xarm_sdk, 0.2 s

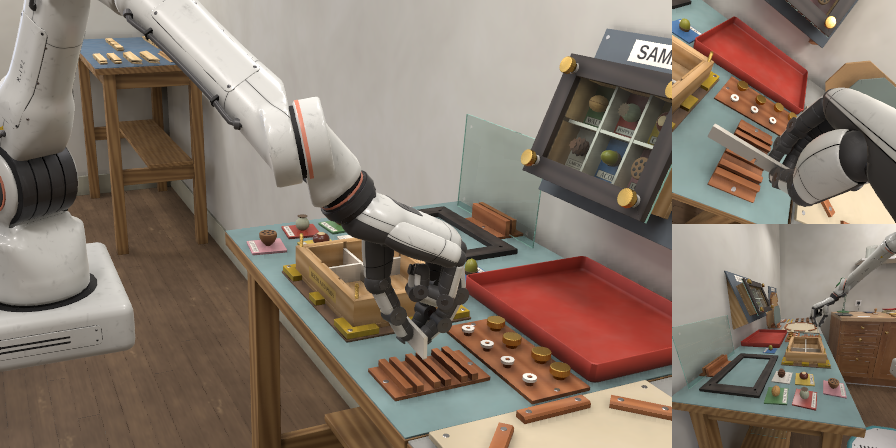R 471 -450 96, 7 -1 -100, 99 -9 7, 0, tips 22 55 175, 34 77 177, 9 77 177, -14 59 80, -31 59 73. Base. Camera 19 -1267 555, 37 87 -33, 92 -39 1
arm.set_servo_cartesian([470.9, -449.6, 95.5, 175.8, 0.3, 84.6])
arm.set_gripper_position(1)
arm.move_thumb(21.5, 55.3, 175.4)
arm.move_index(33.9, 76.5, 177.5)
arm.move_middle(8.7, 77.2, 177.1)
arm.move_ring(-14.1, 59.3, 79.9)
arm.move_little(-30.9, 59.1, 72.5)
base.move(0.0, 0.0, 0.0)

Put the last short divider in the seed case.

arm.set_servo_cartesian([475.4, -424.9, 110.8, 175.9, 0.3, 76.9])
arm.set_gripper_position(0)
arm.move_thumb(22.9, 65.6, 172.2)
arm.move_index(32.1, 70.5, 175.2)
arm.move_middle(8.2, 70.9, 174.2)
arm.move_ring(-14.1, 60.4, 79.1)
arm.move_little(-30.2, 58.9, 72.5)
base.move(0.1, -0.1, 0.0)
